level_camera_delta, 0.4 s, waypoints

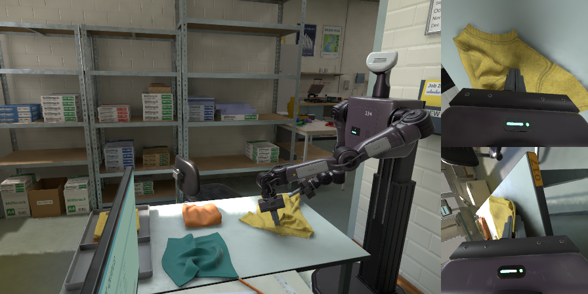R 409 643 1455, -80 59 9, 59 81 -6, 4. L 268 637 1154, 30 95 -4, -95 31 10, 0. Base. Camera 662, 0 24 97, 100 -2 0

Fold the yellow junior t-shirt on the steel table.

R500500500500500500496 L502499499500500500501 B500500500
